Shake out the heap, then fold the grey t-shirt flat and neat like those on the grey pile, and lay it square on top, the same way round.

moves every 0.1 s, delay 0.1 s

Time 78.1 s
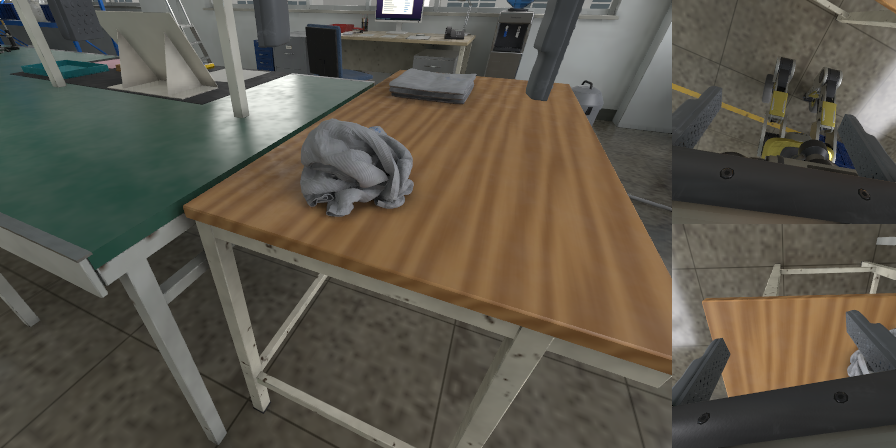C536 R553513304500600500403500523110e591472245 L480504300500600500597500477110e417474275 E513536

hold
E492501
E470503
E439506
E406508
E378511
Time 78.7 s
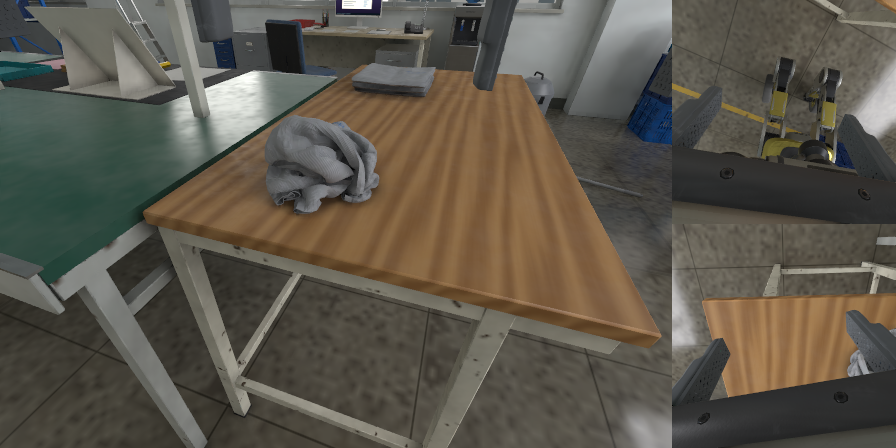C538 R536513313500600500400500503110e586471262 L466504294500600500600500497110e409474257 E502537

E359513
E351514
E355513
E372511
E398509
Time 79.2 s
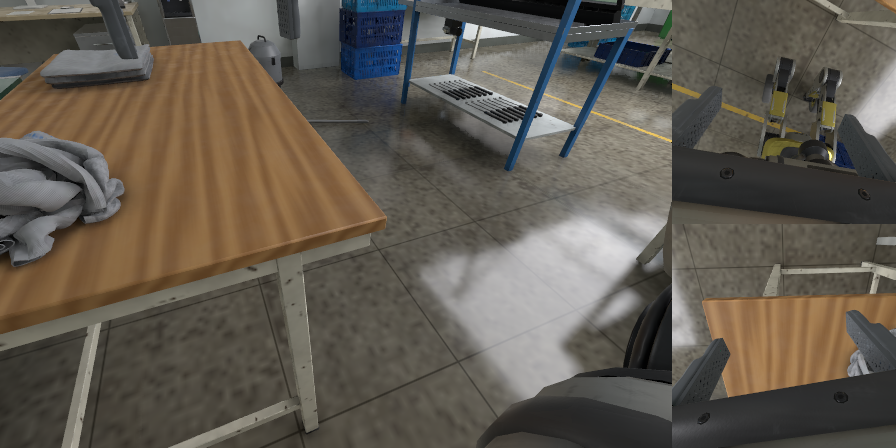C541 R468511313500600500425500433110e539470310 L430502251500600500575500567110e415472185 E458541

E433506
hold
hold
hold
hold
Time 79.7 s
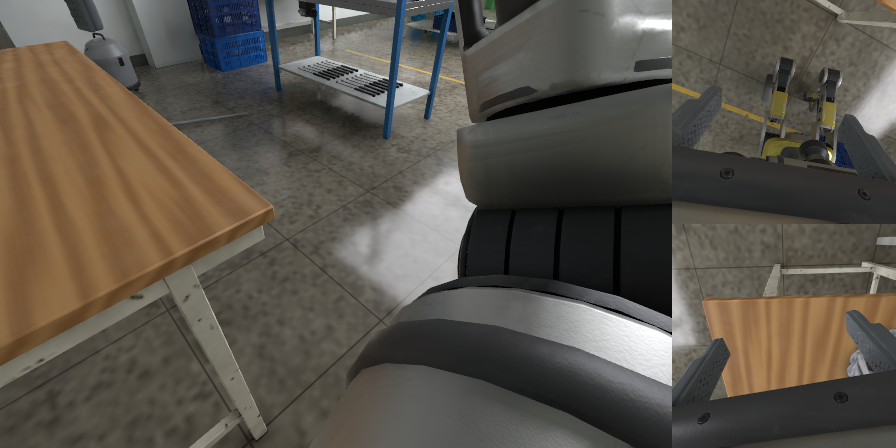C543 R450511303500600500443500418110e519469317 L427502234500600500557500582110e427472166 E445542

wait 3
R500499500 L500499500
R500495500e500495500 L500495500e500495500
R500490500e500489500 L500490500e500489500
R500485500e500484500 L500485500e500484500
R500481500e500481500 L500481500e500481500
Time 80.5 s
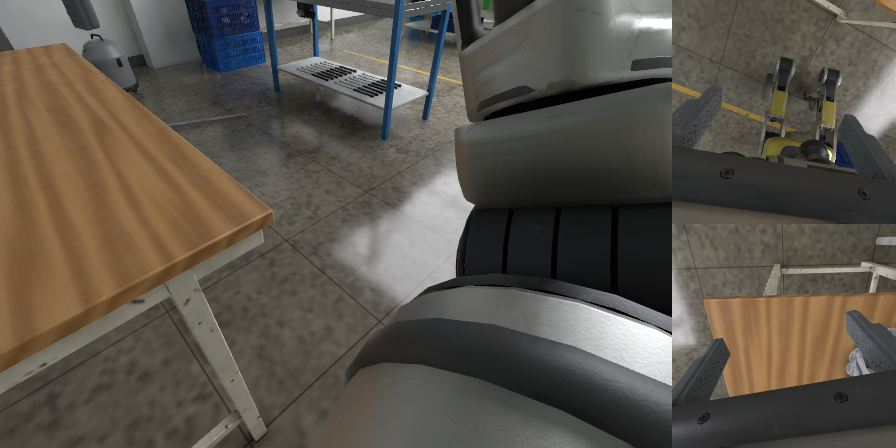C543 R450511303500600500443500418110e519469317 L427501234500600500557500582110e427472166 E445542

R500476500e500479499 L500476500e500479501
R500474500e499478499 L500474500e501478502
R500475500e499479499 L500475500e501478501
R500478500e500479500 L500478500e500479500
R500480500e500479500 L500480500e500479500
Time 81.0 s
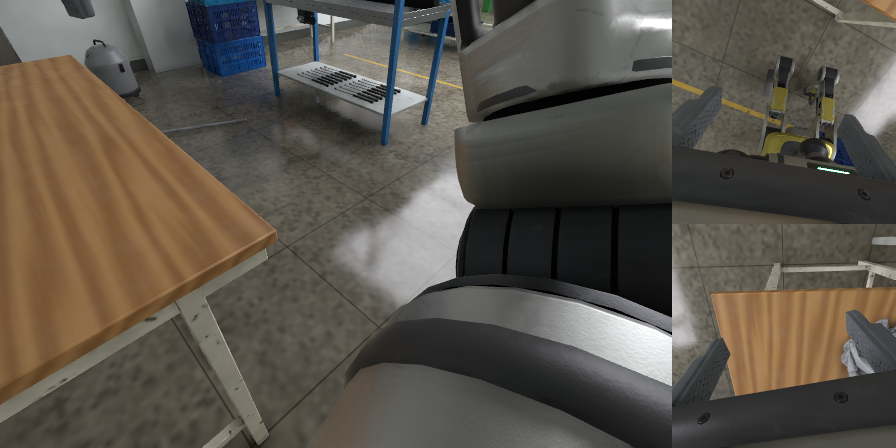C543 R450509303500600500443500418110e519470316 L427499234500600500557500582110e427472167 E445542

R500481500e500479501 L500481500e500479499
R500480500e500479501 L500480500e500479500
R500479500e500479500 L500479500e500479500
R500480500e500479500 L500480500e500480500
R500479500e500479500 L500479500e500479500
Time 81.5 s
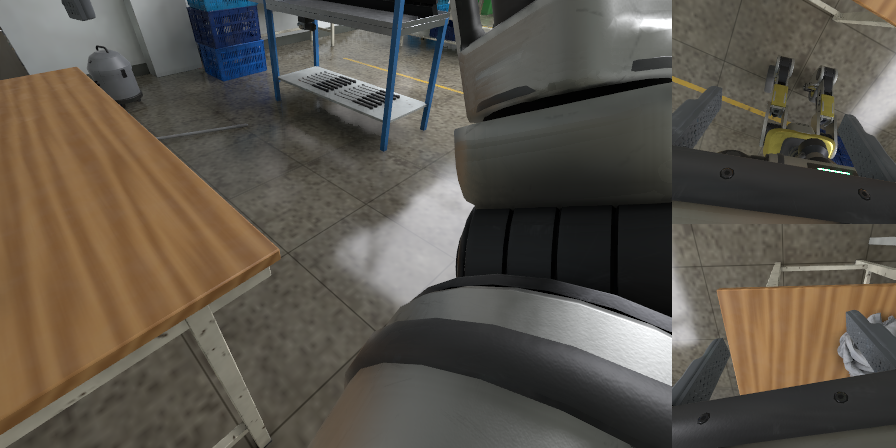C543 R450509303500600500443500418110e519469316 L427500234500600500557500582110e427471167 E445542

R500478500e500479500 L500478500e500479500
R500479500e500479500 L500479500e500479500
R500480500e500479500 L500480500e500479500
R500480500e500479500 L500480500e500479500
R500479500e500479500 L500480500e500479500
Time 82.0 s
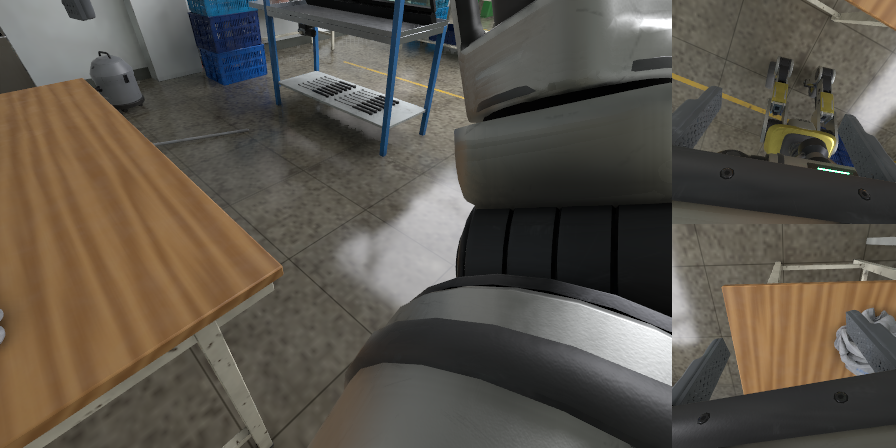C543 R450509303500600500443500418110e519469316 L427500234500600500557500582110e427471167 E445542

R500479500e500479500 L500479500e500479500
R500479500e500479500 L500478500e500479500
R500480500e500479500 L500479500e500479500
R500480500e500479500 L500480500e499479500
R500480500e500479500 L500480500e499479500
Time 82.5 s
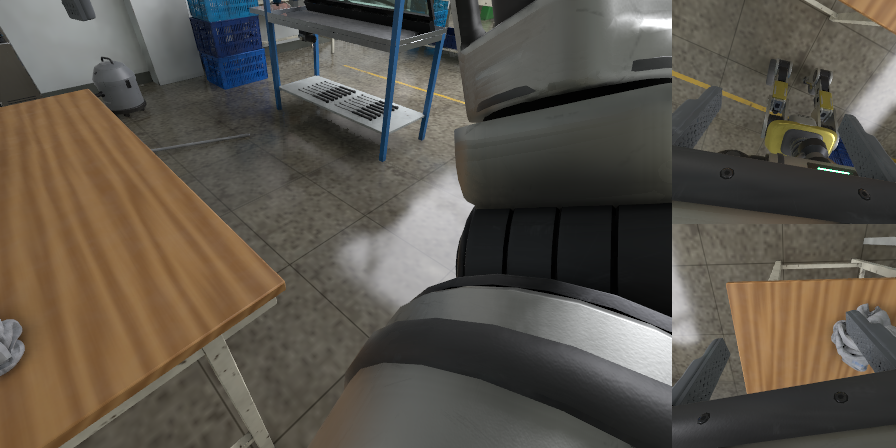C543 R450509303500600500443500418110e519469316 L427500234500600500557500582110e427471167 E445542

R500481500e500479501 L500482500e499480499
R500485500e501480502 L500486500e499481498
R500490500e501486501 L500490500e499487499
Le500494500
hold
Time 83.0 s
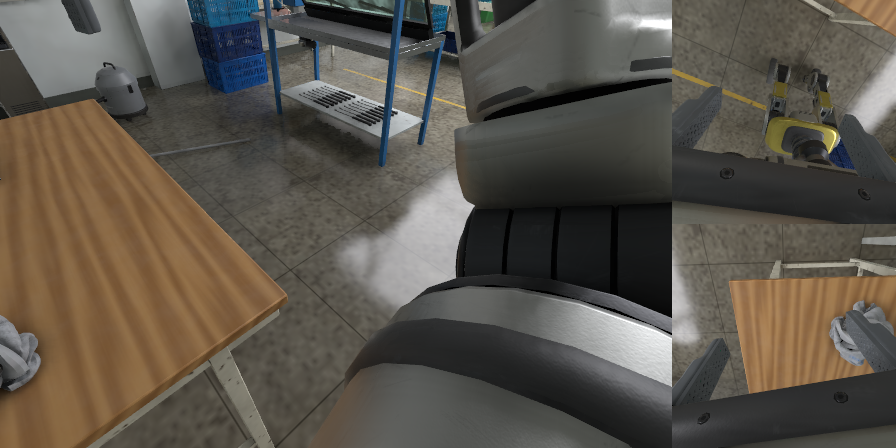C543 R450511303500600500443500418110e519469317 L427502234500600500557500582110e427472166 E445542

hold
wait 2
R500499500 E513502
E539507
E573513
E605519
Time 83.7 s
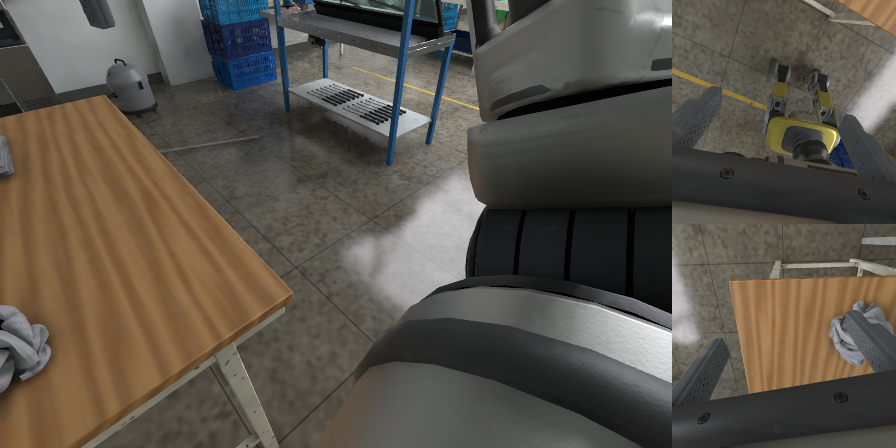C543 R456510307500600500436500423110e527469315 L428501240500600500564500577110e422471173 E450543

E627524
E637525
E631524
E611520
E579514
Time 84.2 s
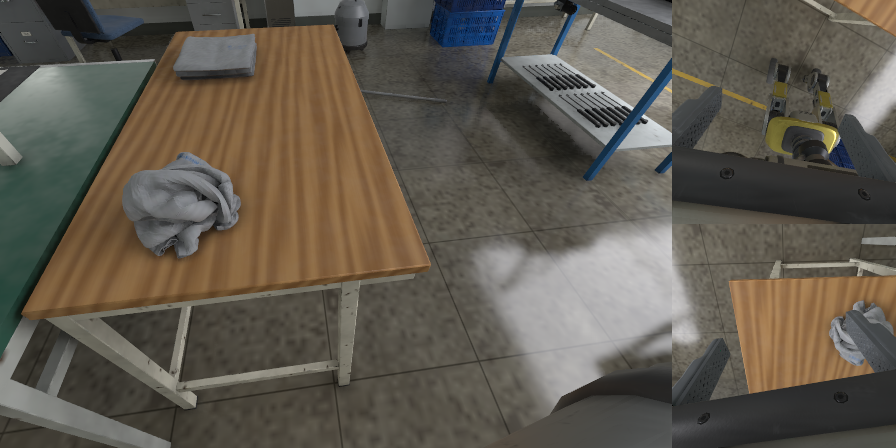C550 R509508321500600500404500473110e571467288 L447499282500600500596500528110e405469230 E484549

hold
hold
hold
hold
hold
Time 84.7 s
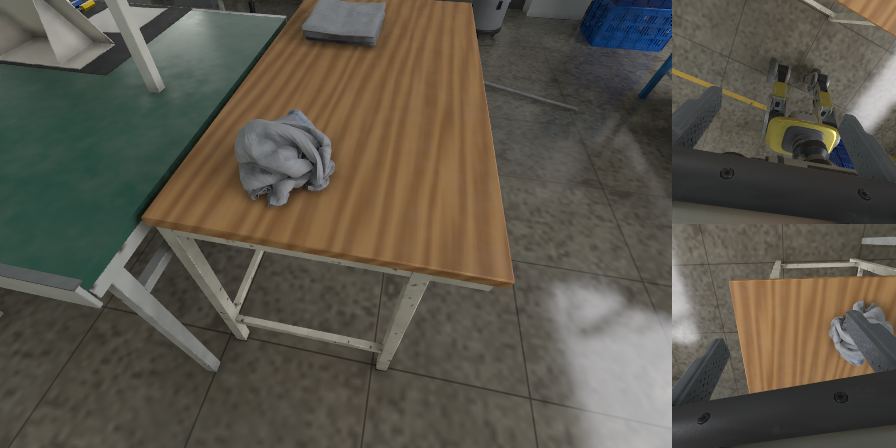C553 R533507317500600500400500500110e585466268 L464498296500600500600500500110e408468257 E500552

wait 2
B500500499
B501500494
B501500487
B502500479
B503500472
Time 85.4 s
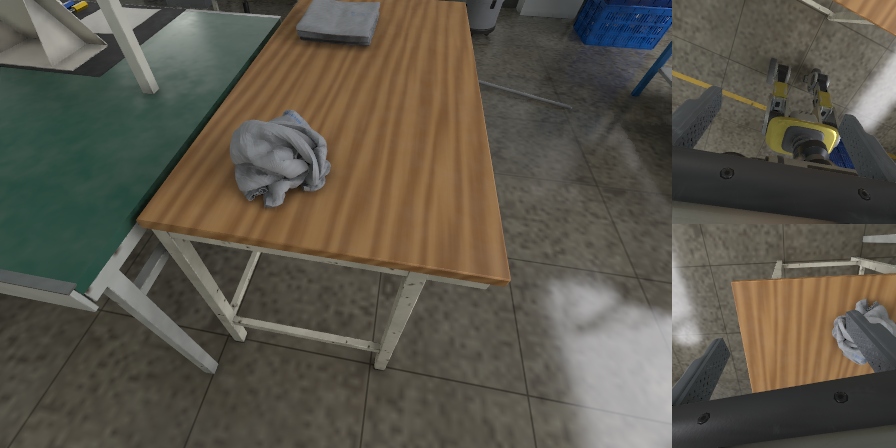C553 R533507317500600500400500500110e585466268 L464498296500600500600500500110e408468258 E500552

L501500500 B504500465
R501500500 L501500501 B504500458
B504500452
B505500446
B506499440
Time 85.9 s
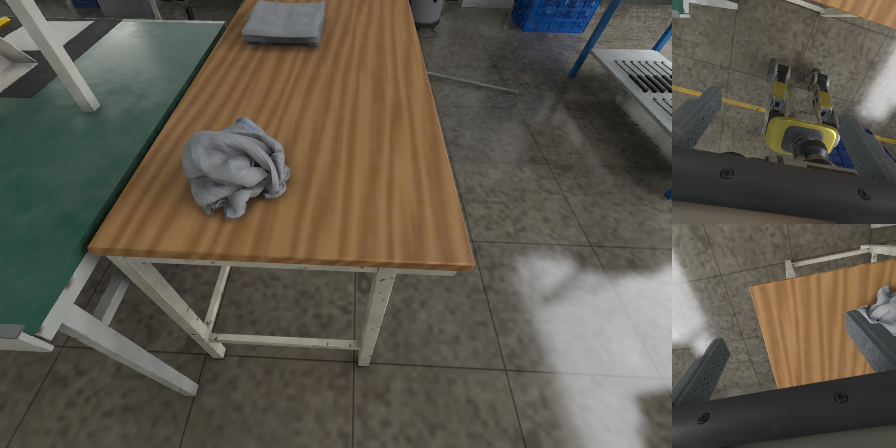C553 R534507317500600500400500500110e585466268 L464498297500600500600500500110e409468258 E500552

B506499435
B507499431
B507500427
R500500500 B507500423
B507500420
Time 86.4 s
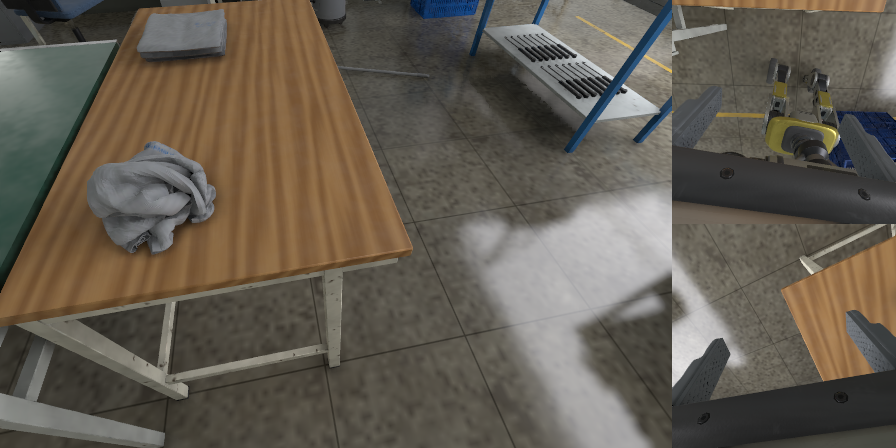C553 R534507317500600500400500500110e585466268 L464498297500600500600500500110e409468258 E500552

L501500500 B508499418
B508499416
B508499415
B508500415
B508500416
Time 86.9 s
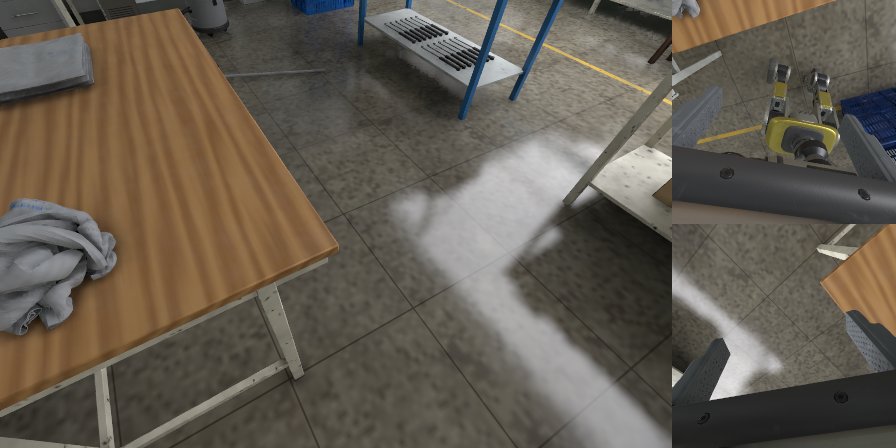C553 R534507317500600500400500500110e585466268 L464498297500600500600500500110e409468258 E500552

B508499417
B508499418
B508499420
B508500423
B507500427
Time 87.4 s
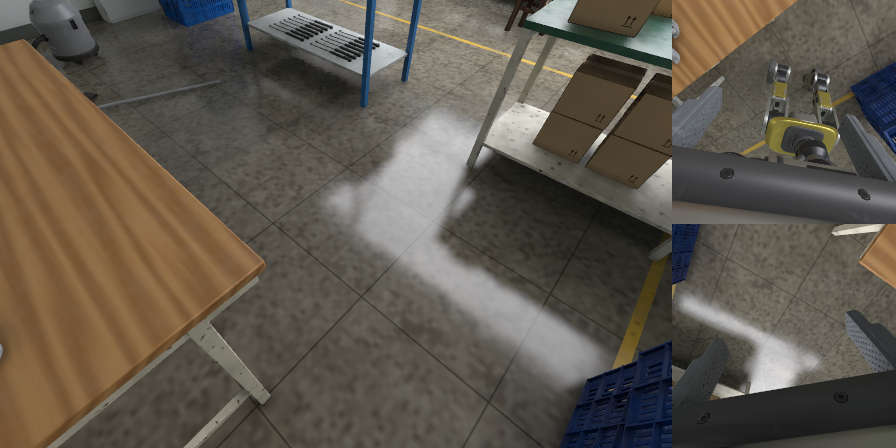C553 R534507317500600500400500500110e585466268 L464498297500600500600500500110e409468258 E500552

B506500431
B506499436
B506499441
B505500446
B505500452
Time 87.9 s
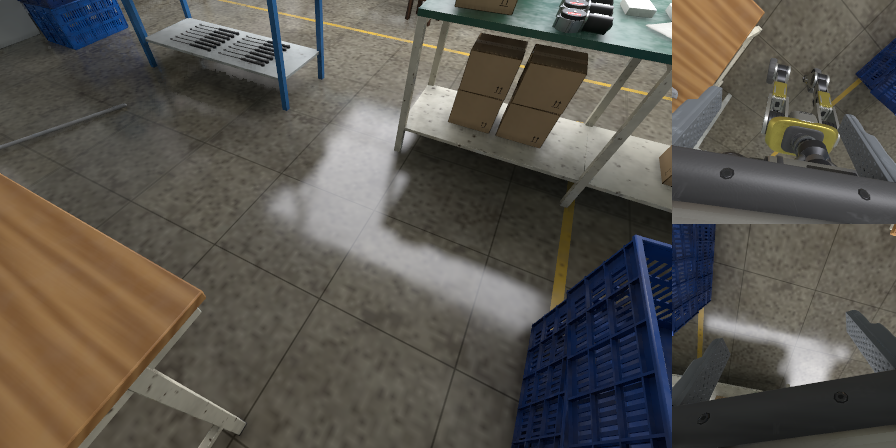C553 R534507317500600500400500500110e585466268 L464498297500600500600500500110e409468258 E500552

L499500499 B504500459
B503500466
B502500473
L499499499 B502500480
R499500500 B502500487
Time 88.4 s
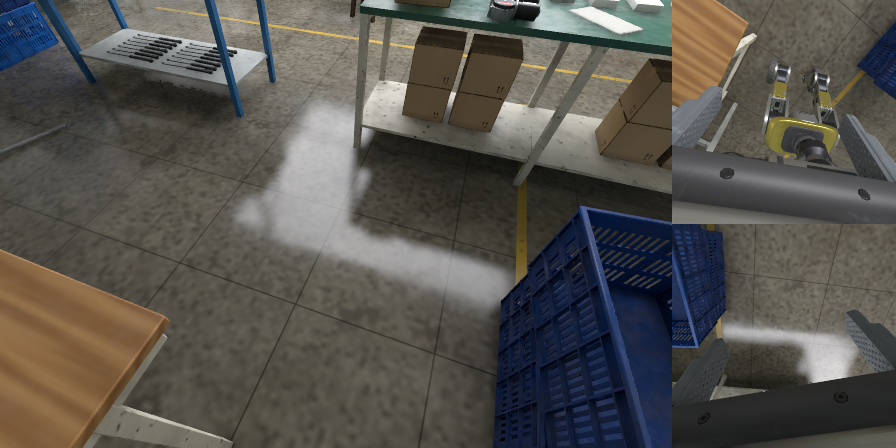C553 R534507317500600500400500500110e585466268 L464498297500600500600500500110e409468258 E500552

L499500500
hold
R499500500
hold
hold
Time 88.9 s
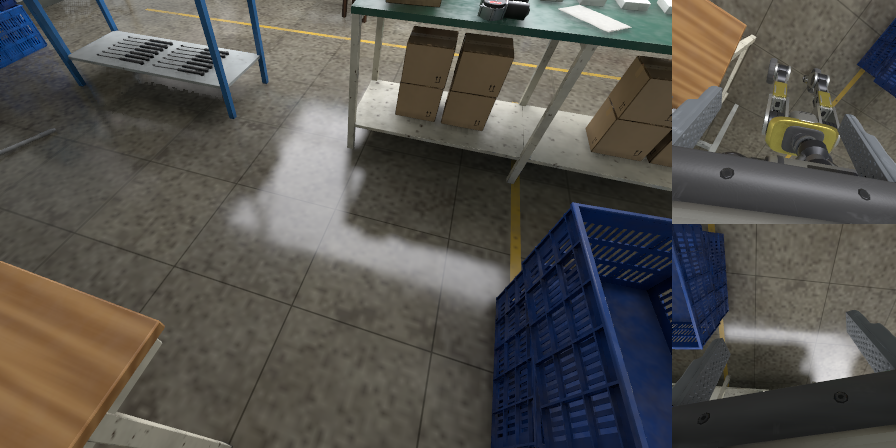C553 R533507317500600500400500500110e585466268 L464498296500600500600500500110e408468258 E500552

hold
B503500500
B508500500
B515500500
B522500500
B529500500
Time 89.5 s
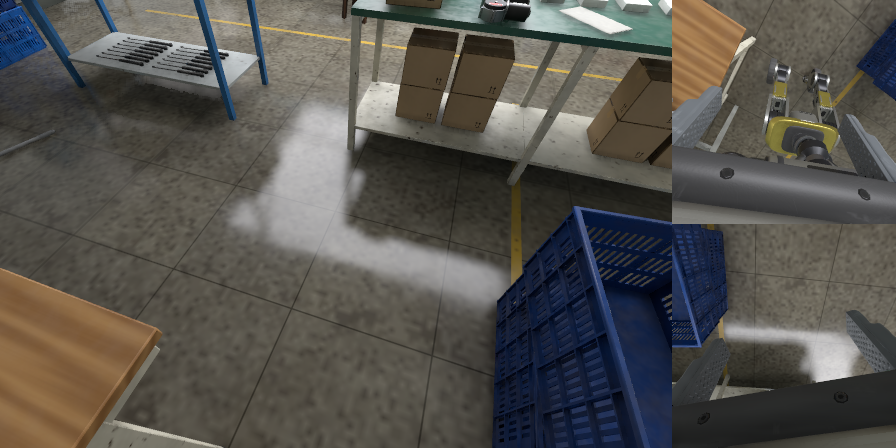C552 R533507317500600500400500500110e585466268 L464498296500600500600500500110e408468258 E500552

B535500500
B540500500
B546500500
B551500500
B555500501
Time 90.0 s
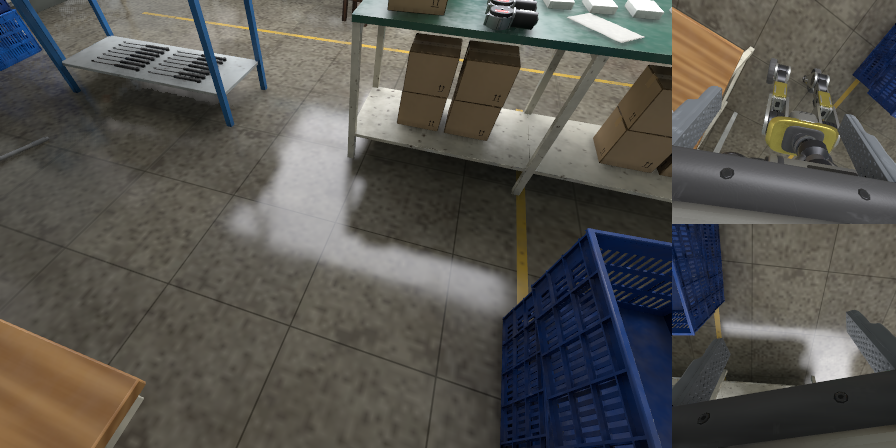C552 R533507317500600500400500500110e585466268 L464498296500600500600500500110e408468258 E500552

B559500501
B563500500
B567500500
B570500500
B572500500
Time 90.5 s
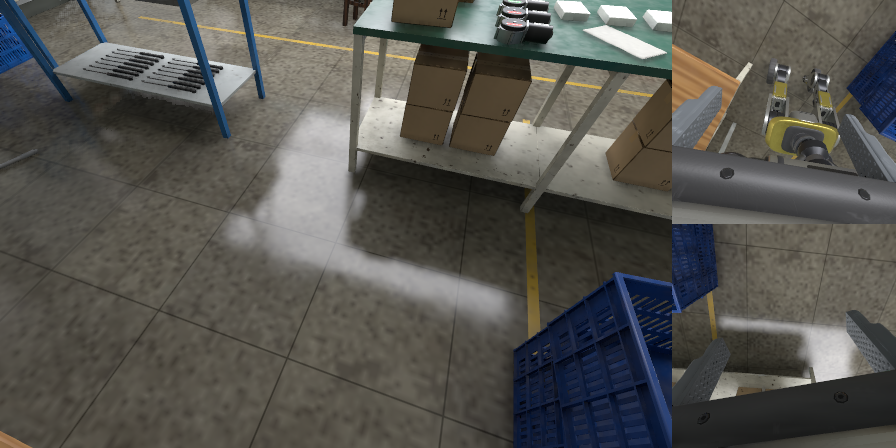C553 R533507317500600500400500500110e585466268 L464498296500600500600500500110e408468258 E500552

B573500500
B573500501
B573500501
B573500500
B573500500
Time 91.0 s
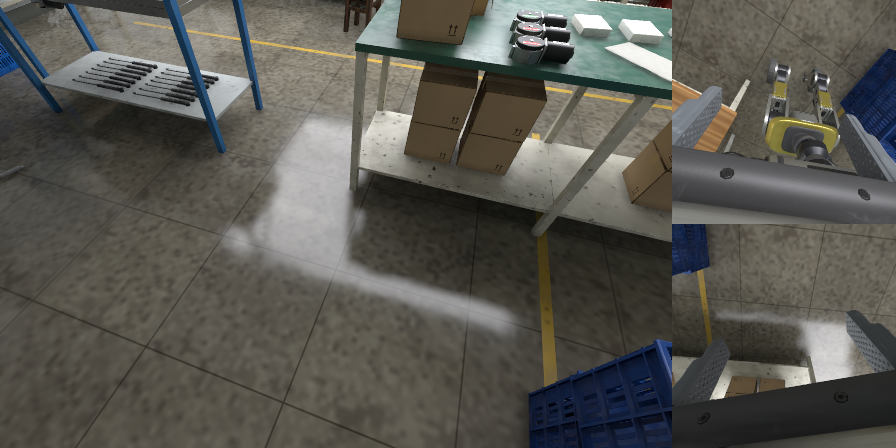C553 R533507317500600500400500500110e585466268 L464498296500600500600500500110e408468258 E500552

B571500500
B569500500
B566500500
B563500501
B559500501
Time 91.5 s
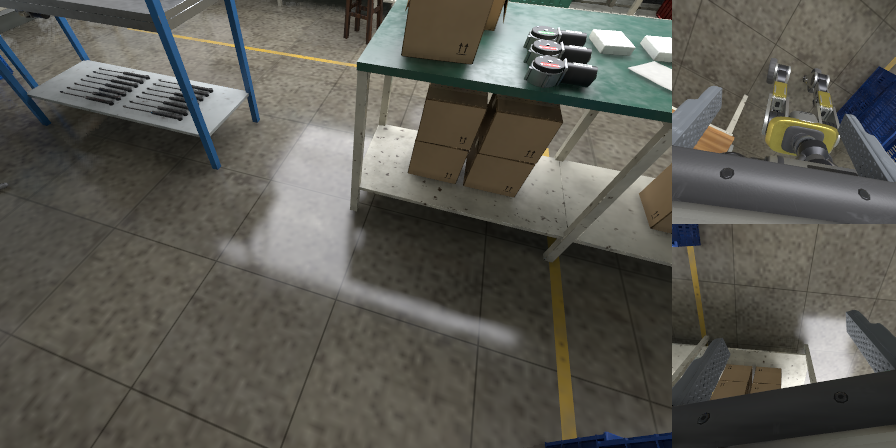C553 R533507317500600500400500500110e585466268 L464498296500600500600500500110e408468257 E500552

B555500500
B551500500
B545500500
B539500500
B534500500
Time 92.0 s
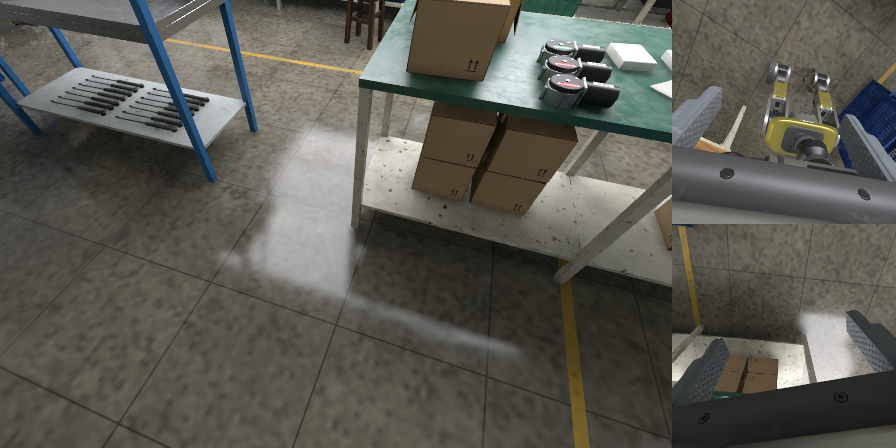C553 R533507317500600500400500500110e585466268 L464498296500600500600500500110e408468257 E500552

B528500500
B521500500
B514500500
B508500500
B503500501
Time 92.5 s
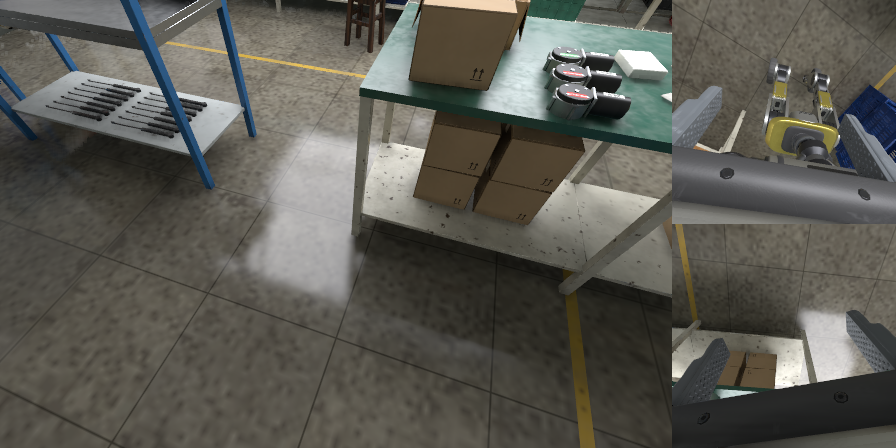C553 R533507317500600500400500500110e585466268 L464498296500600500600500500110e408468257 E500552

B502500504
B504500507
B507500512
B510500516
B513501520
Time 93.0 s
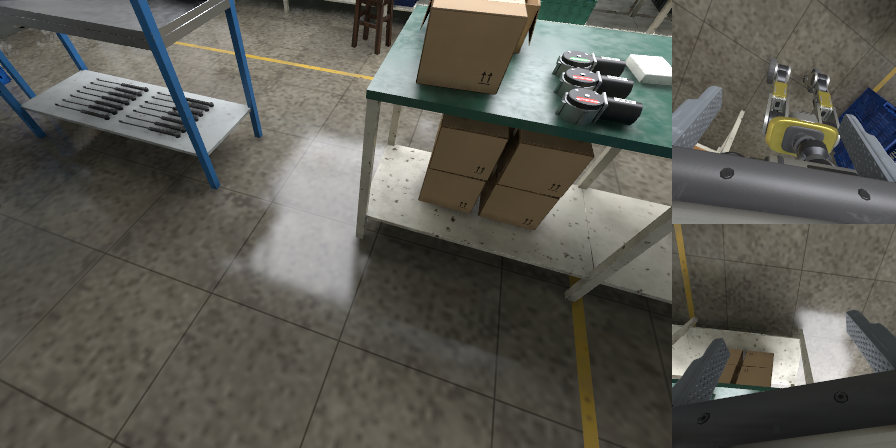C553 R533507317500600500400500500110e585466268 L464498296500600500600500500110e408468258 E500552

B515501524
B517500529
B519500533
L500500500 B521501536
R499500501 B523501540
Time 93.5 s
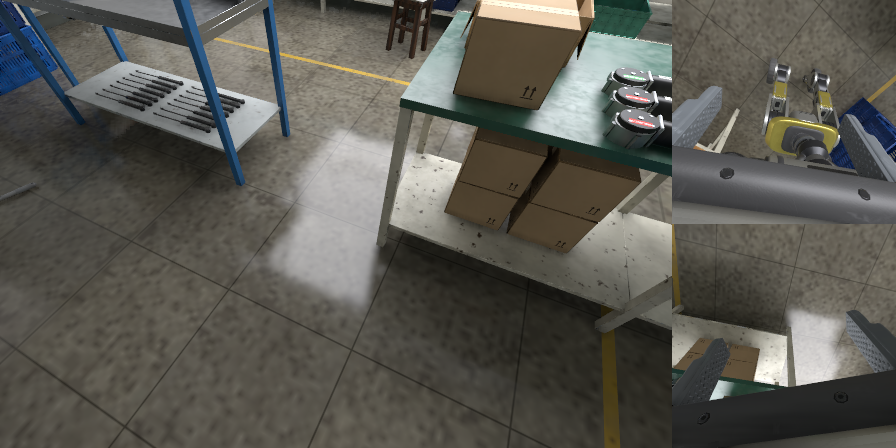C553 R533507317500600500400500500110e584466268 L464498296500600500600500500110e408468258 E500552

B526501544
B528501548
B530501551
B531502555
L499500500 B534502558
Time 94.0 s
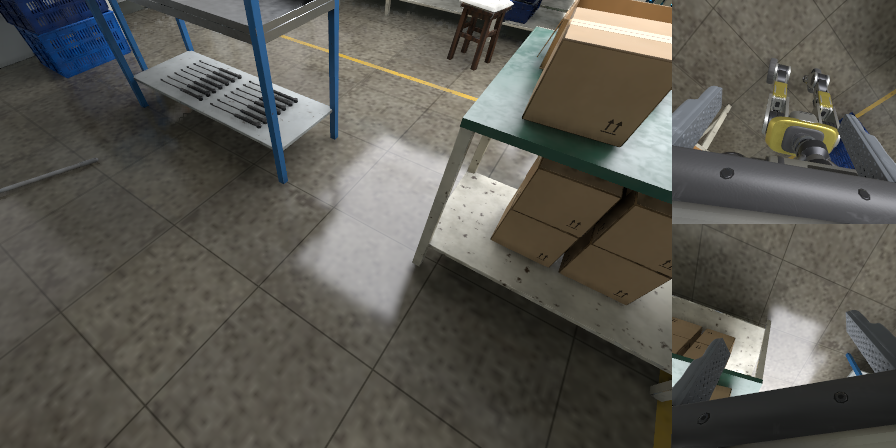C553 R533507317500600500400500500110e584466268 L464498296500600500600500500110e408468258 E500552

R499500500 B536502561
B537502564
B539503567
B541503569
B542503572
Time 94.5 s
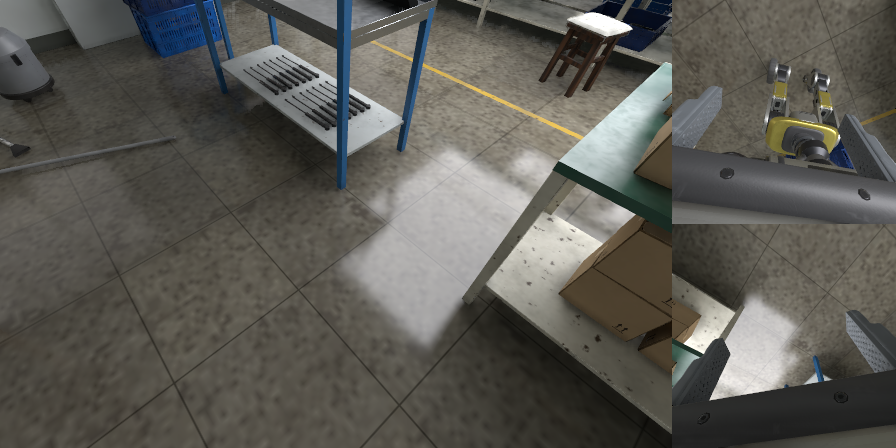C553 R533507317500600500400500500110e586466264 L464498296500600500600500500110e409468258 E500552

B543503575
B544503577
B546503579
R499500500 B547503581
B548503582
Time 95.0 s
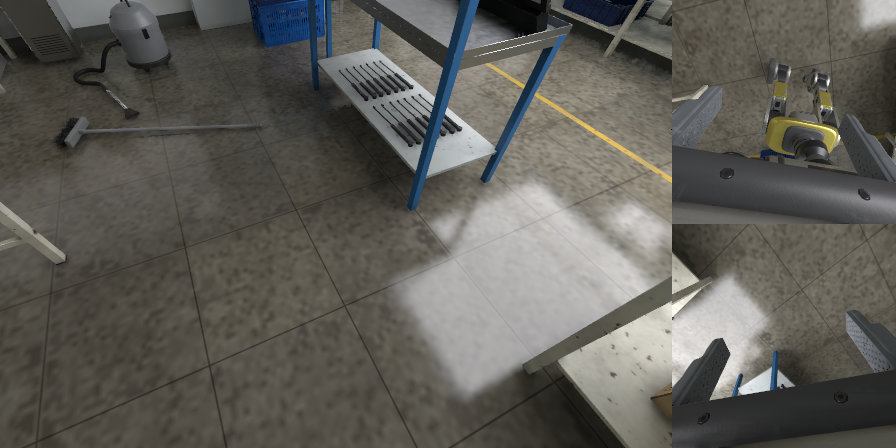C553 R533507317500600500400500500110e584466268 L464498296500600500600500500110e408468257 E500552

B549504583
L499500499 B550504585
B550504587
B550504587
B551504588
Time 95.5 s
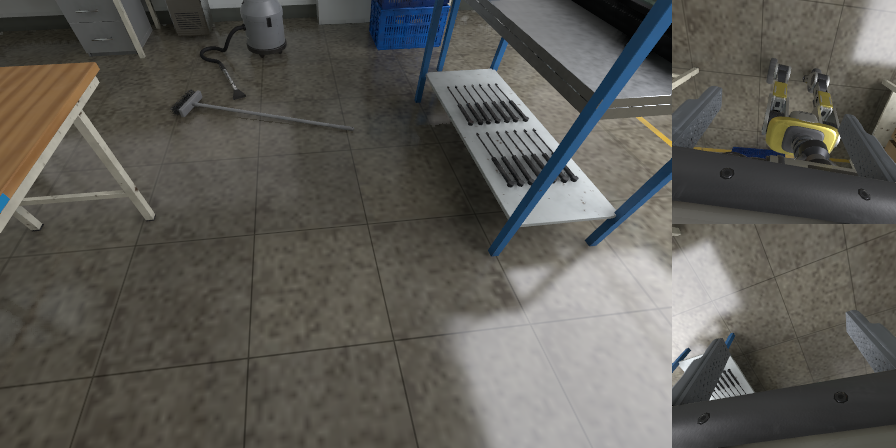C553 R533507317500600500400500500110e584466268 L464498296500600500600500500110e408468257 E500552

B551504588
B552504589
B552505588
R499500500 B552505588
B551504588
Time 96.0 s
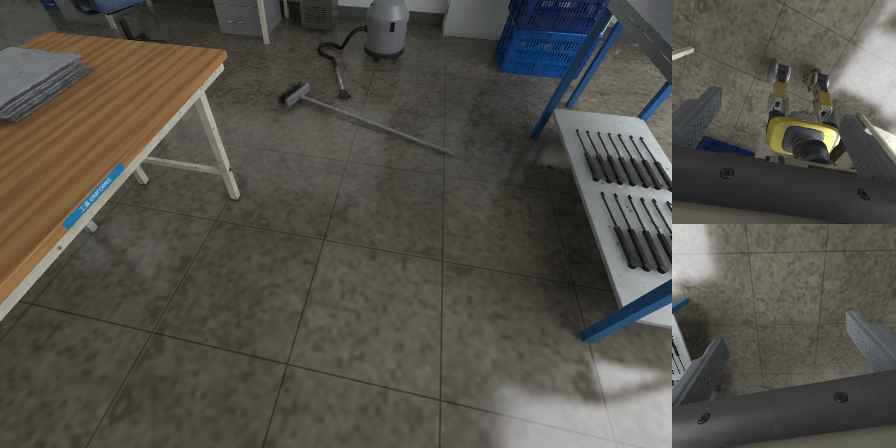C553 R533507317500600500400500500110e584466268 L464498296500600500600500500110e408468257 E500552

B550504588
B550504587
B550504586
B550504585
B549504584
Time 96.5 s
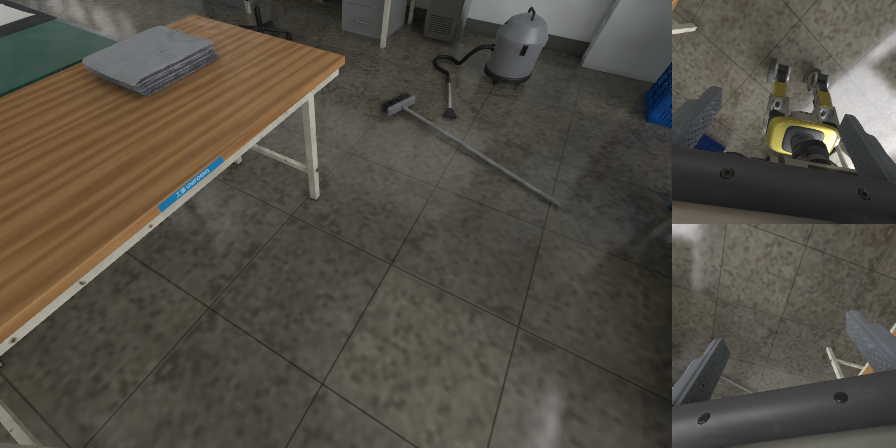C553 R533507317500600500400500500110e584466268 L464498296500600500600500500110e408468257 E500552

B547503582
B546503580
B545503578
B545503576
B543503574
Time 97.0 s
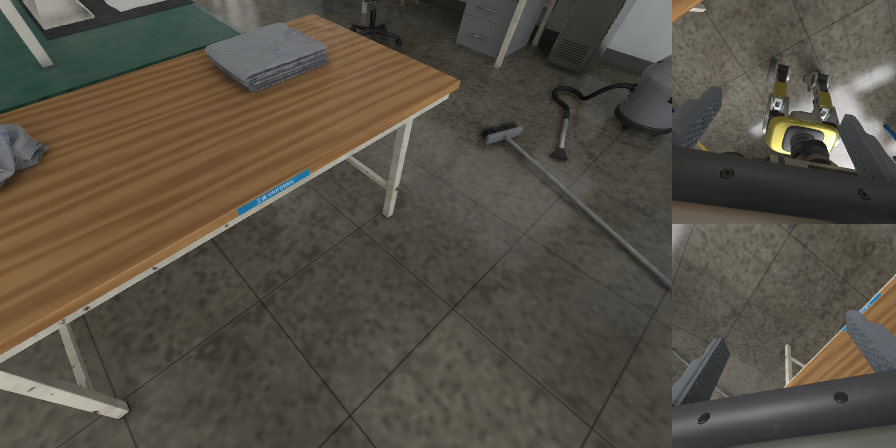C553 R533507317500600500400500500110e584466268 L464498296500600500600500500110e408468257 E500552

B542503572
B540503569
B538502566
B537502563
B535502560
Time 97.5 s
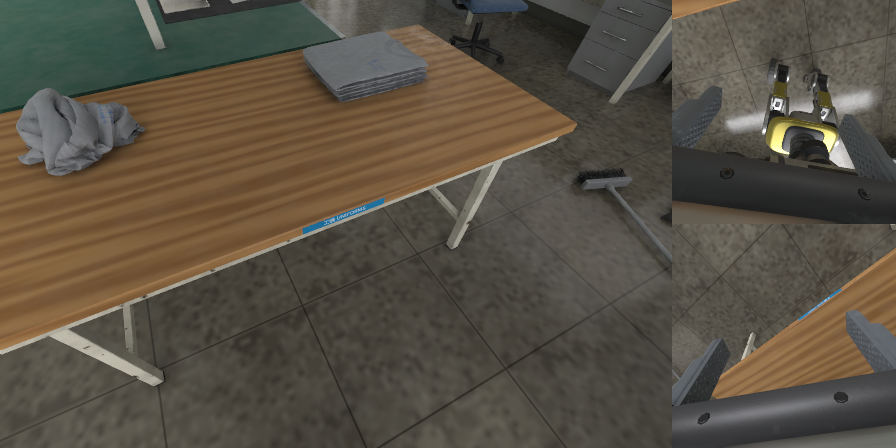C553 R533507317500600500400500500110e584466268 L464498296500600500600500500110e408468257 E500552

L500500500 B533502557
L500500500 B531501554
R501500499 B529501550
B527501546
B525501543
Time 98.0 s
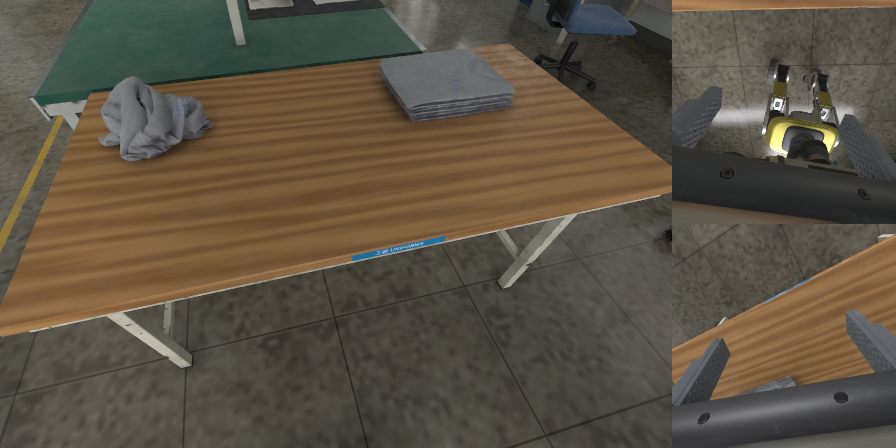C553 R533507317500600500400500500110e584466268 L464498296500600500600500500110e408468257 E500552

B523501539
B521501535
B519501531
B516500528
B513500524
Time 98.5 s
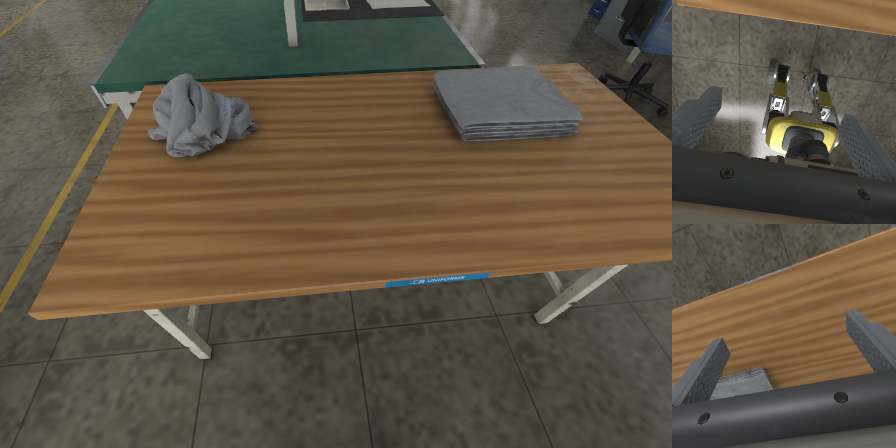C553 R533507317500600500400500500110e585466268 L464498296500600500600500500110e408468257 E500552

B511500519
B509500514
R501500500 L501500500 B506500511
B504500507
hold
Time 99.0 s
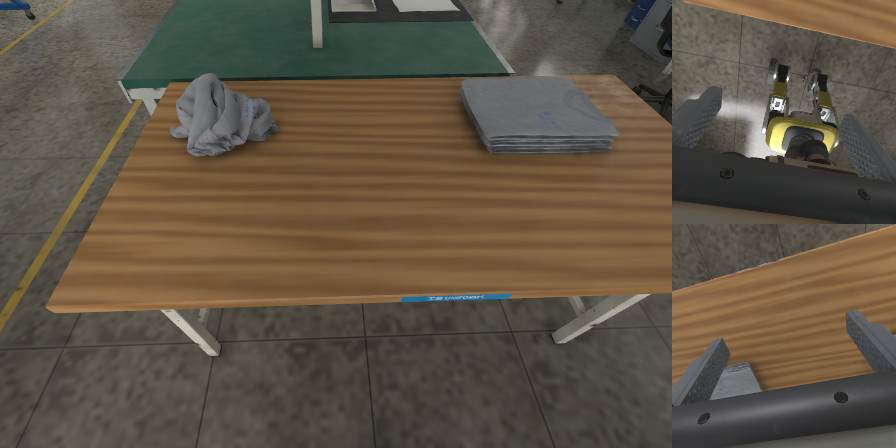C553 R533507317500600500400500500110e585466268 L464498296500600500600500500110e408468257 E500552

L500500500
hold
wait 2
E500503
E500521
E500546
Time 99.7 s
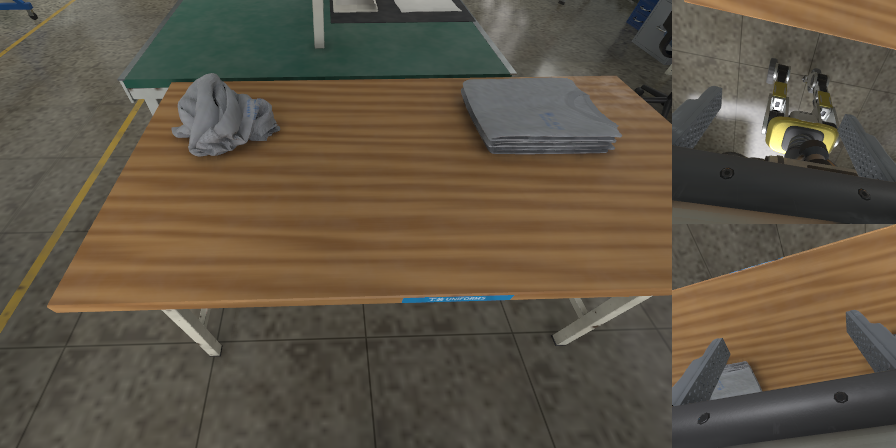C553 R533507317500600500400500500110e585466268 L464498296500600500600500500110e408468258 E500552

E500565
E500563
hold
hold
hold
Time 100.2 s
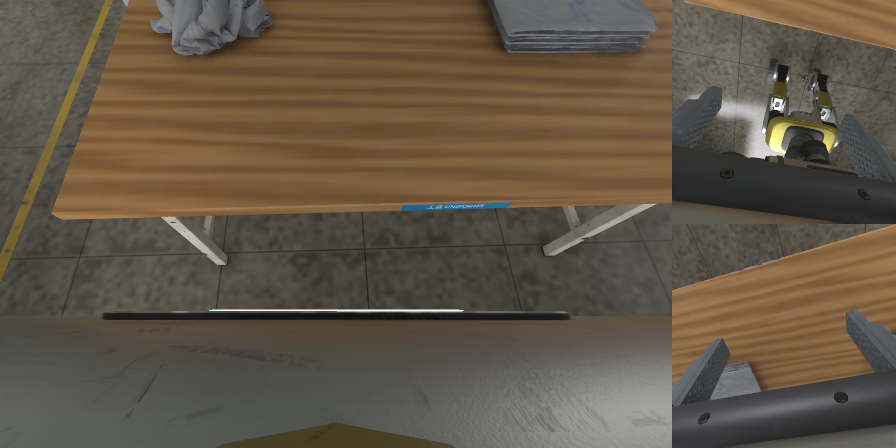C569 R533503322500600500400500500110e585461273 L464493301500600500600500500110e408463263 E500568

hold
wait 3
E500497
E500480
E500458
E500444
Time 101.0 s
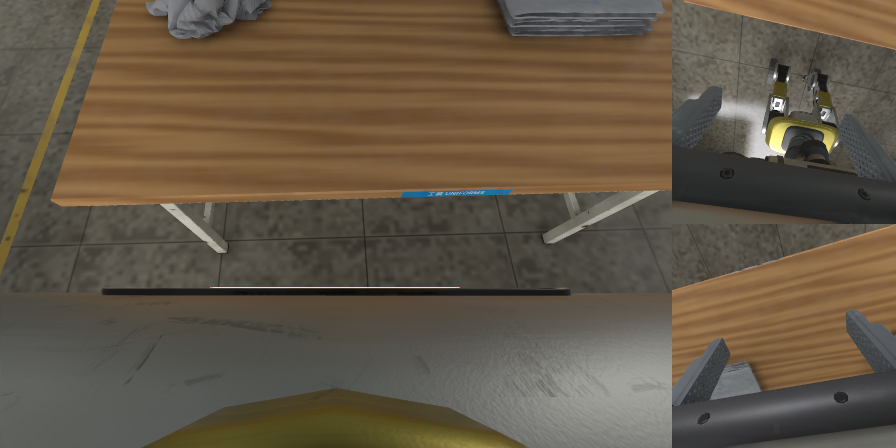C567 R533503322500600500400500500110e585462273 L464494301500600500600500500110e408464262 E500566

E500451
hold
hold
hold
hold
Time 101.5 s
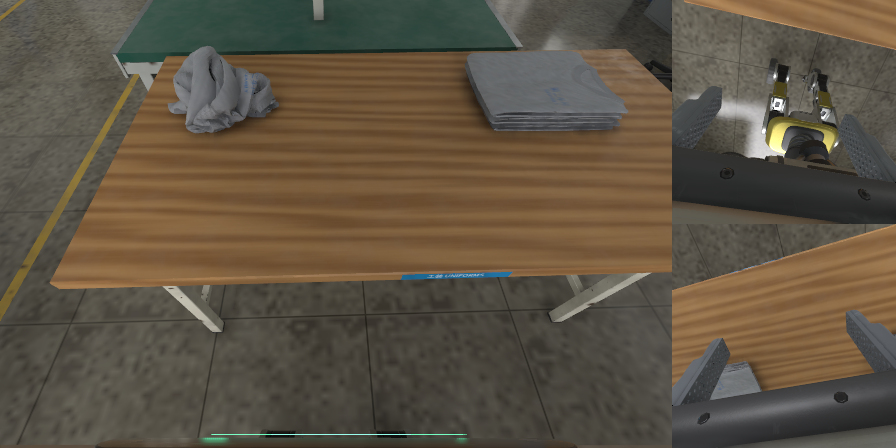C556 R533506318500600500400500500110e585465269 L464497297500600500600500500110e408467259 E500555

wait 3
B504500500
B516500502
B532500504
B546500505
B555500506
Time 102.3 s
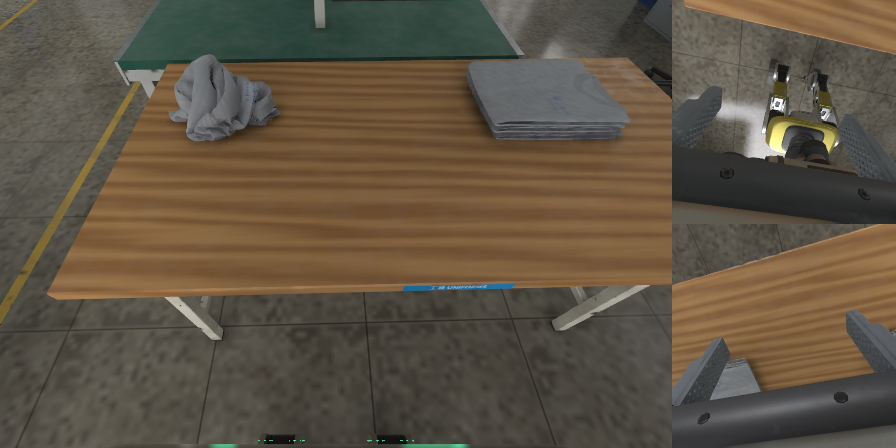C555 R533506318500600501400500500110e585465273 L464497297500600501600500500110e408467262 E500555

B557500506
B554501506
B545501505
B533500504
B517500502
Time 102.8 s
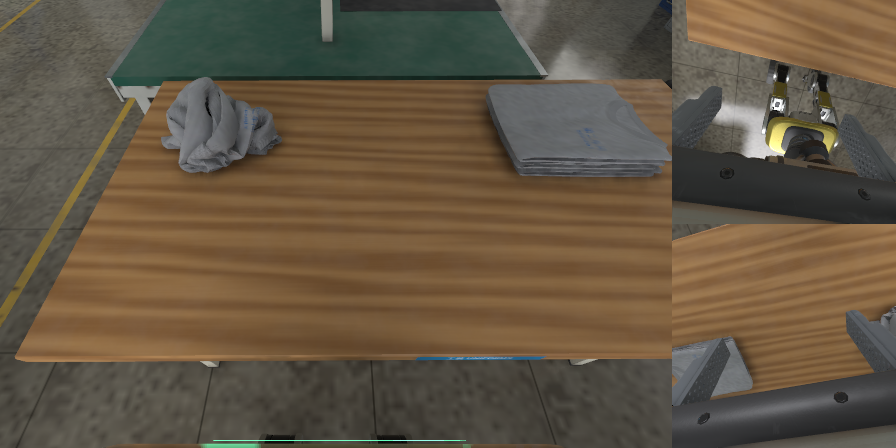C556 R533507318500600500400500500110e585465270 L464497297500600500600500500110e409467259 E500555

hold
hold
hold
hold
hold
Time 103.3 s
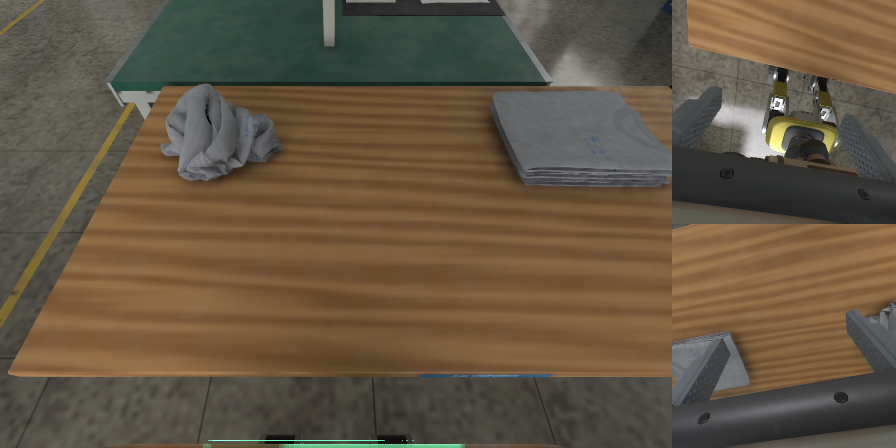C556 R533506318500600500400500500110e585465269 L464497297500600500600500500110e408467259 E500555

hold
hold
hold
L500501501
L499507506e497505507
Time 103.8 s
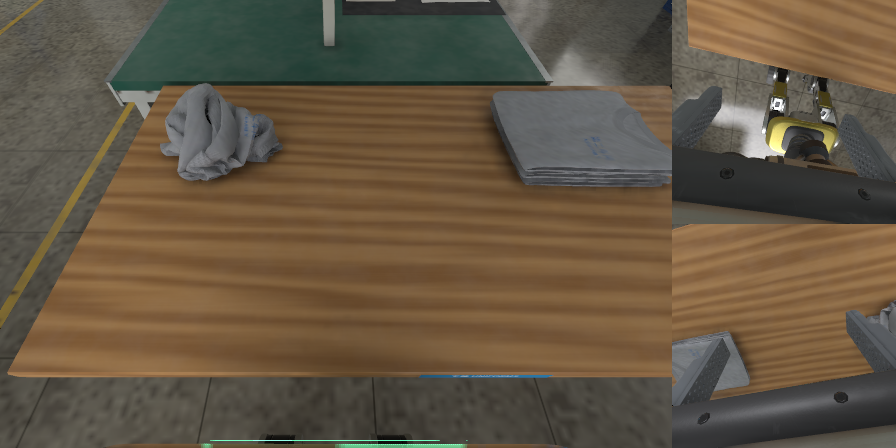C556 R533506318500600500400500500110e585465269 L464497297500600500600500500110e408467258 E500555

L498516512501500500500e494511514
L497525521502500500500
L497532527503500500500
L496535529503500500500
L496536529
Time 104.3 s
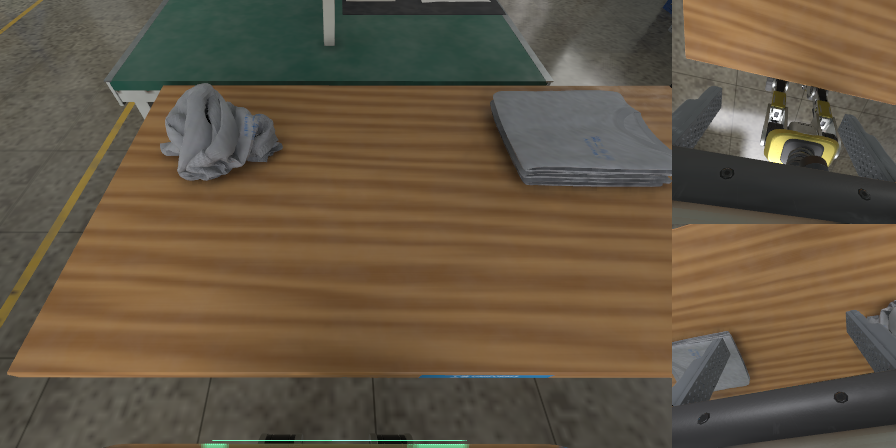C556 R533506318500600500400500500110e585465269 L463509307500600503600500500110e405474266 E500555

L496535529502500500500
L496535529503500500500e499510512
L497535528503500500500
L497535528503500500500
L496535529503500500500
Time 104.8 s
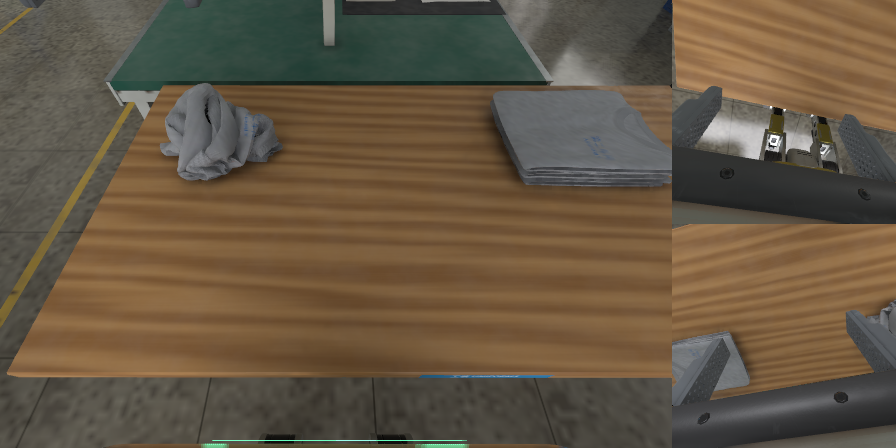C556 R533506318500600500400500500110e585465269 L461528322500600507600500500110e405480274 E500555

L496535529503500500500
L496535529503500500500e503511515
L496535529503500500500e504511514
L496535529503500500500e505513515
L496535529503499500500
